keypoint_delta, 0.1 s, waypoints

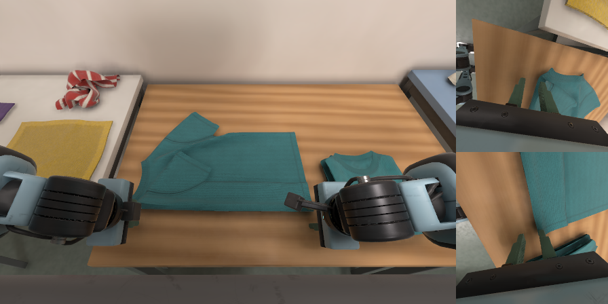R 191 481 173, -1 95 30, 0 -30 95, 28. L -209 478 178, 0 95 31, 1 -31 95, 28. Base. Head 0 54. Camera 512, 0 81 59, 100 0 0

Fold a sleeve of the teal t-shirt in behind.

R500484499500500492500504492 L500484499500502497500502487 B500500500 E496498
